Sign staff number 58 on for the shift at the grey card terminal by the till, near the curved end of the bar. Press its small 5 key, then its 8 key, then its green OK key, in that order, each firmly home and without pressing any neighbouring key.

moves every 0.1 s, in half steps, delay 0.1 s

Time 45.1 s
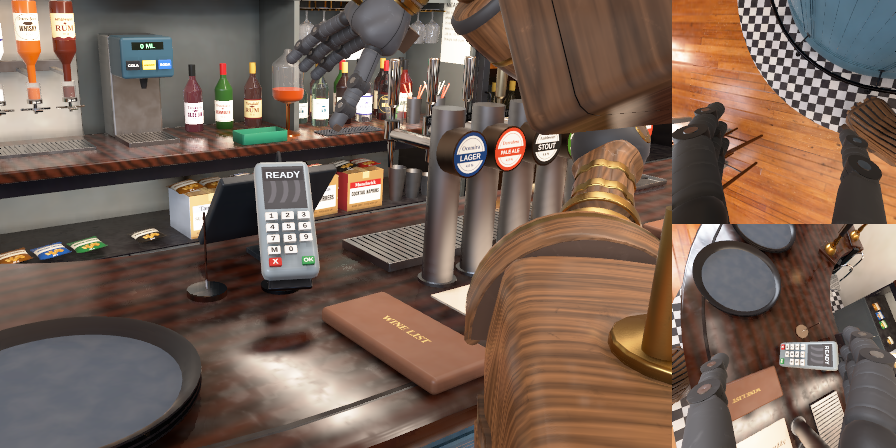C518 R496532483437577511469462587126t500425645i523574647m500574647r477574647e592549481 L444585269459591506573529562126t500576645i523426647m500426647r477426647e527535204

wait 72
Rt500502501i500499500m500499500r500499500
Rt500519507i500488505m500488505r500488505
Rt500553511i500466510m500466510r500466510
Rt500584501i500452510m500452510r500452510
Rt500602478i500452506m500452506r500452506
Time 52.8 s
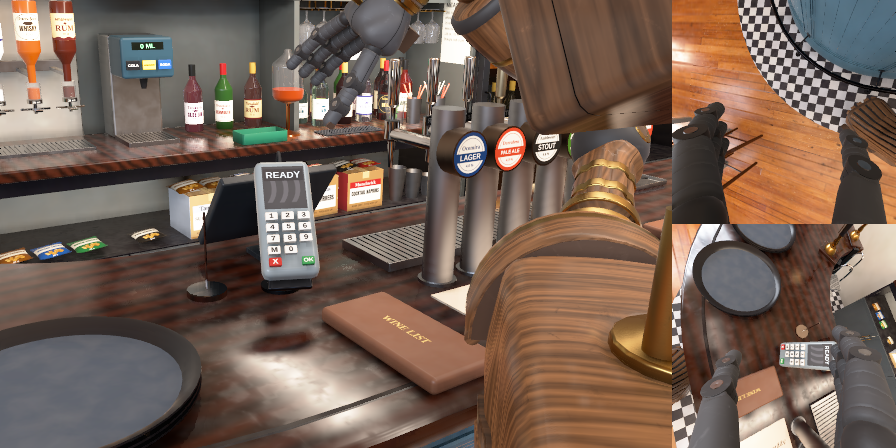C518 R496532483437577511469462587070t500461656i523549655m500549655r477549655e592549481 L444585269459591506573529562126t500576645i523426647m500426647r477426647e527535204

Ri500461500m500461500r500461500
hold
Rt500519488i500491498m500490499r500491498
Rt500509493i500495495m500480494r500495495
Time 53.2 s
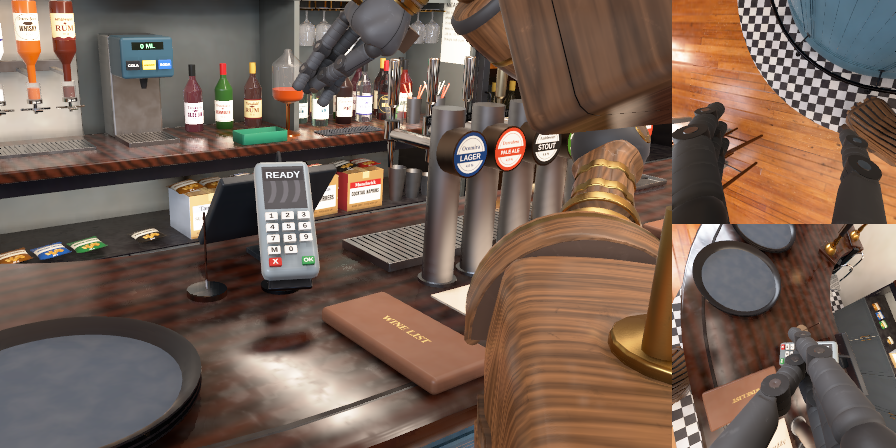C518 R496532483437577511469462587000t500520643i523512656m500531658r477512656e592549481 L444585269459591506573529562126t500576645i523426647m500426647r477426647e527535204

Rt500497498i500494483m500476481r500494483
Rt500486500i500497464m500477463r500497464
Rt500481501i500503461m500484458r500503461
Rt500482502i500508470m500484463r500508470
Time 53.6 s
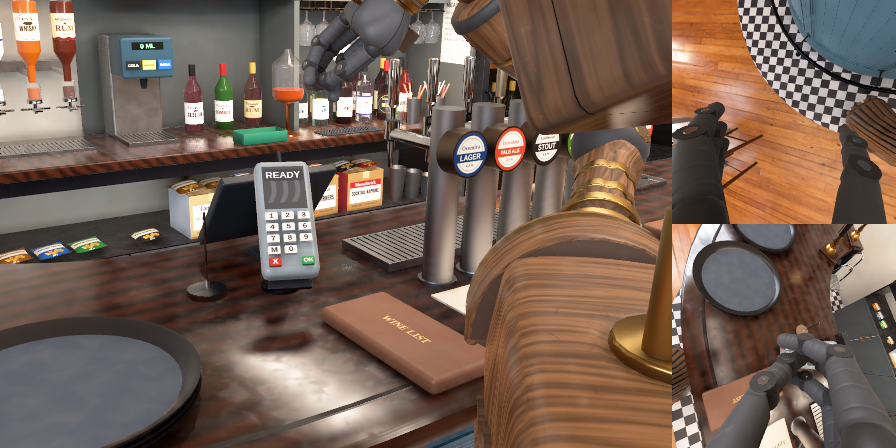C518 R496532483437577511469462587000t500518640i523502631m500528645r477502631e592549481 L444585269459591506573529562126t500576645i523426647m500426647r477426647e527535204

Rt500486502m500487471
Rt500491501i500504495r500504495
Rt500495501i500502497m500501495r500502497
hold
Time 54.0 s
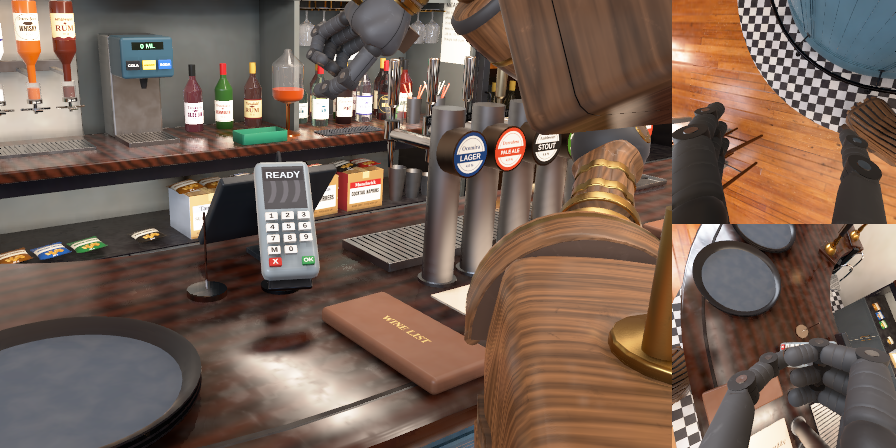C518 R496532483437577511469462587000t500500643i523510609m500514610r477510609e592549481 L444585269459591506573529562126t500576645i523426647m500426647r477426647e527535204

R497514505502504493500t500499501i500501499m500499499r500501499
R494530514504508486500t500500501m500499499
R487546520507510479500
R484558525509512474500m500499499
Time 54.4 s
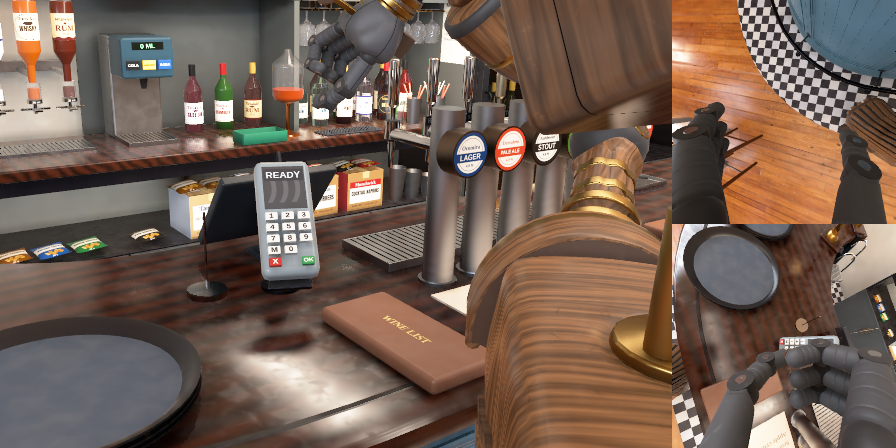C518 R495538486445582516470463588000t500499644i523511608m500513609r477511608e591547481 L444585269459591506573529562126t500576645i523426647m500426647r477426647e527535204

R484560525513514471500t500501500
R486558525513514471500m500499500
R489556522513514471500m500499500
R489554522515512471500t500501501
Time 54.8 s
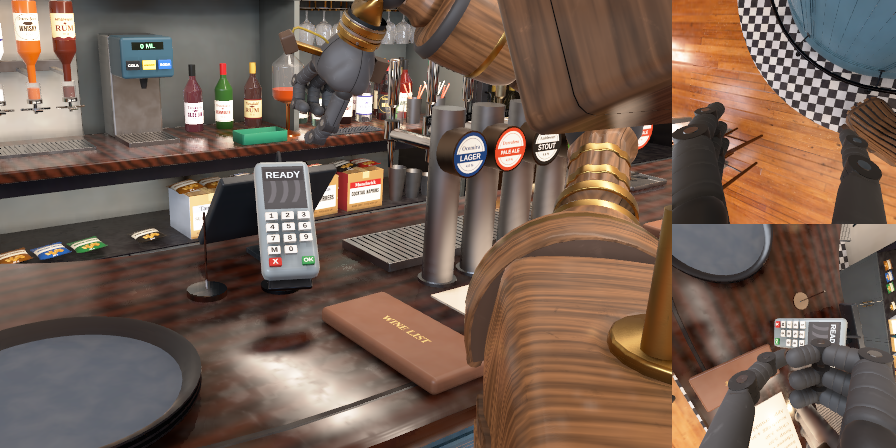C518 R492550491464589527470461587000t500499644i523511608m500512608r477511608e589541479 L444585269459591506573529562126t500576645i523426647m500426647r477426647e527534204

R489550520515512471500
R491548519515512471500
R490548517515510471500
R490546515515508471500
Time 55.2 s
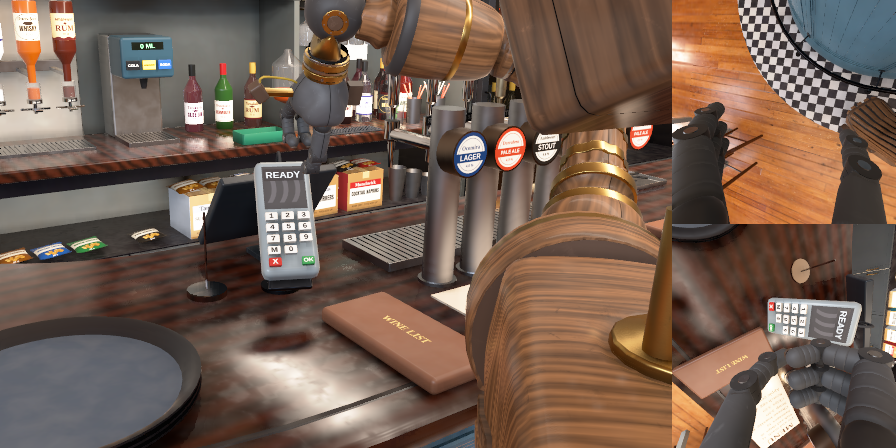C518 R490563496491591541468458585000t500500645i523511608m500511608r477511608e580525474 L444585269459591506573529562126t500576645i523426647m500426647r477426647e527535204

R490542515515508473500
R492540515515506473500
R494532510512504476500
R496522507510504483500
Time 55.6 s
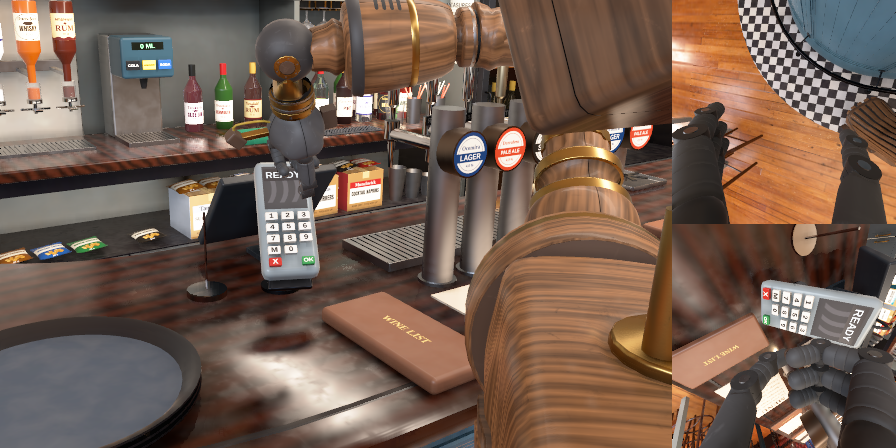C518 R489571499509586550464456583000t500500645i523511608m500511608r477511608e570517470 L444585269459591506573529562126t500576645i523426647m500426647r477426647e527534204

R497512505506502492500
hold
hold
hold
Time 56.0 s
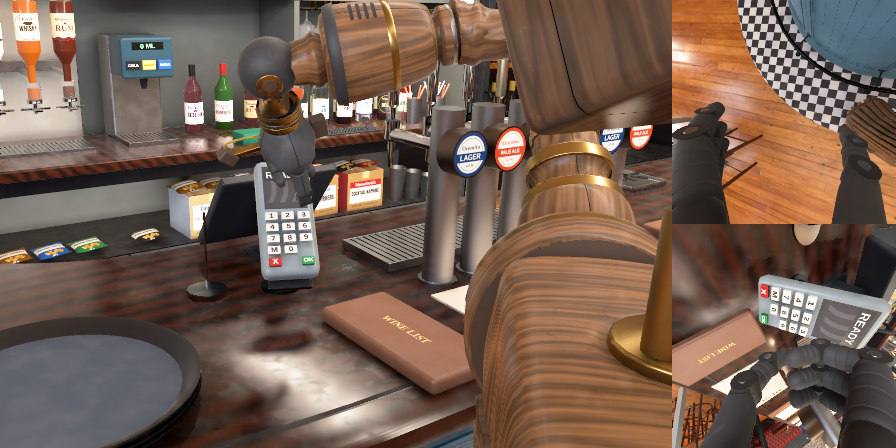C518 R488574500515584552463456582000t500500645i523511608m500511608r477511608e564513467 L444585269459591506573529562126t500576645i523426647m500426647r477426647e527535204

hold
hold
hold
hold
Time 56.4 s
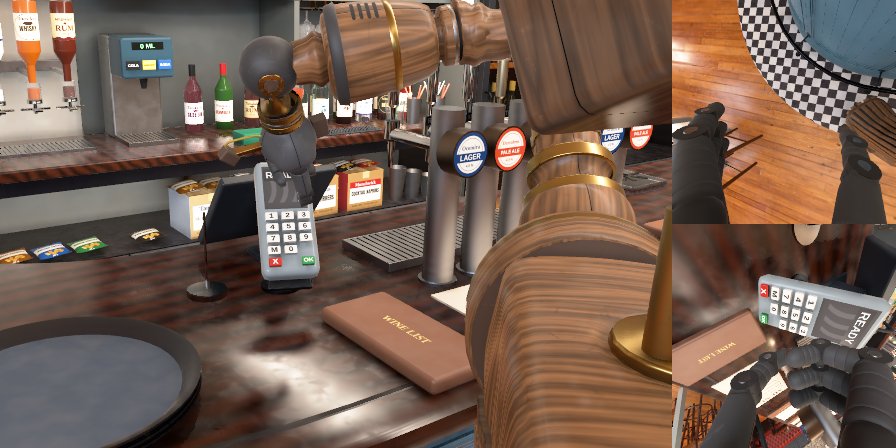C518 R488574500515584552463456582000t500500645i523511608m500511608r477511608e565513467 L444585269459591506573529562126t500576645i523426647m500426647r477426647e527534204

hold
hold
hold
hold
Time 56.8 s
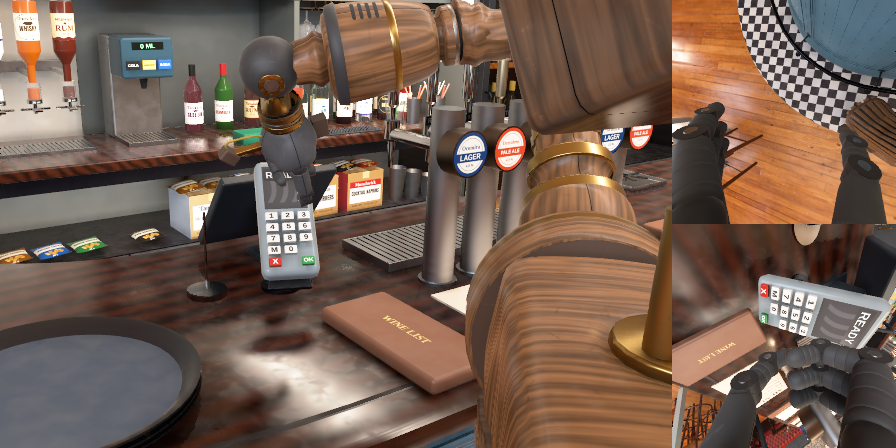C518 R488574500515584552463456582000t500500645i523511608m500511608r477511608e565513467 L444585269459591506573529562126t500576645i523426647m500426647r477426647e527534204

hold
hold
hold
hold
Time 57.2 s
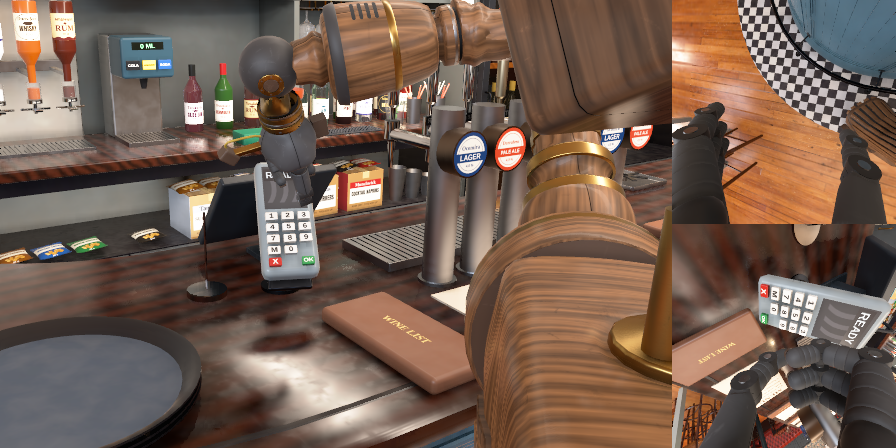C518 R488574500515584552463456582000t500500645i523511608m500511608r477511608e565513467 L444585269459591506573529562126t500576645i523426647m500426647r477426647e527534204

hold
hold
hold
hold
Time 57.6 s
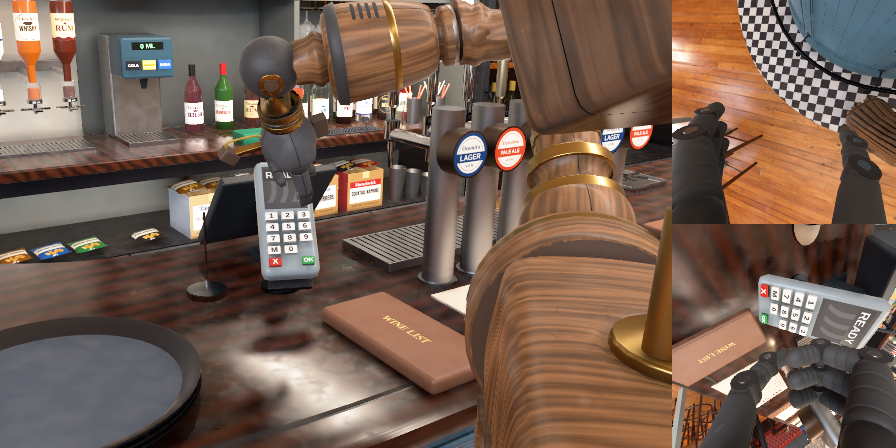C518 R488574500515584552463456582000t500500645i523511608m500511608r477511608e565513467 L444585269459591506573529562126t500576645i523426647m500426647r477426647e527534204

hold
hold
hold
hold
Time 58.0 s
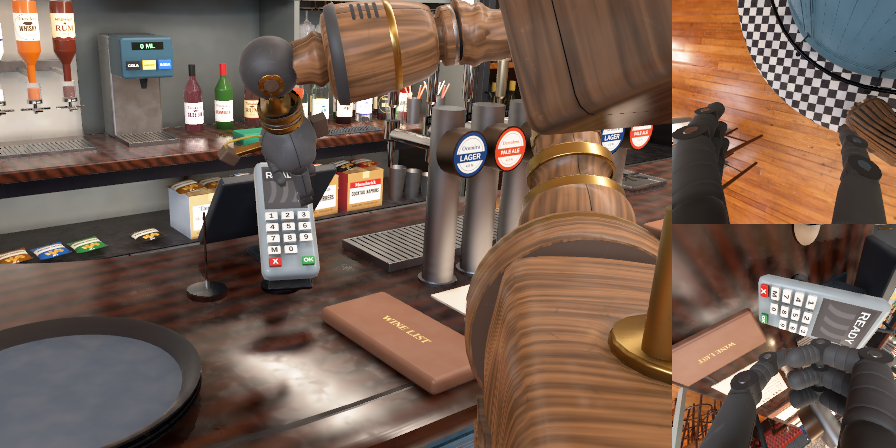C518 R488574500515584552463456582000t500500645i523511608m500511608r477511608e565513467 L444585269459591506573529562126t500576645i523426647m500426647r477426647e527534204

hold
hold
hold
hold
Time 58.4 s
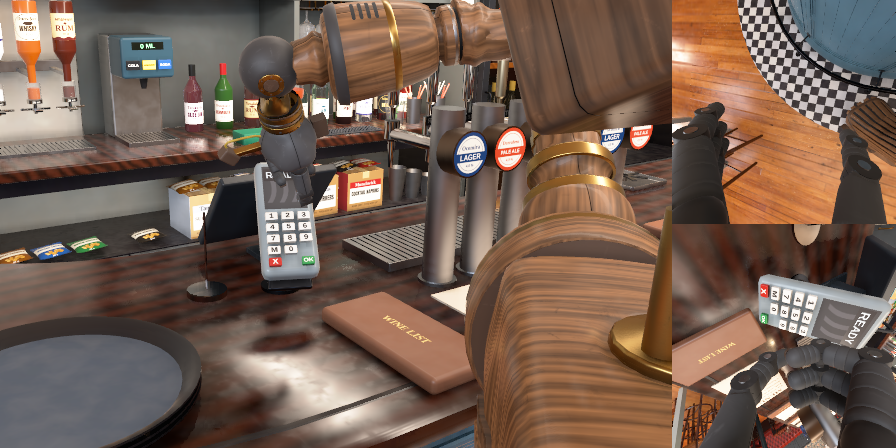C518 R488574500515584552463456582000t500500645i523511608m500511608r477511608e565513467 L444585269459591506573529562126t500576645i523426647m500426647r477426647e527534204

hold
hold
hold
hold
